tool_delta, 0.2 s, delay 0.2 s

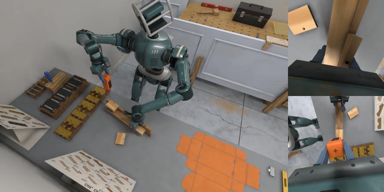R -216 684 646, 18 98 -8, -43 0 -90, 42. L -29 1004 486, 0 100 0, 60 0 80, 58. Base. Camera 1067, 2 80 60, 100 -2 0

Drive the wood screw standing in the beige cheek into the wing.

R505501526501501494490 L500500500500500500460
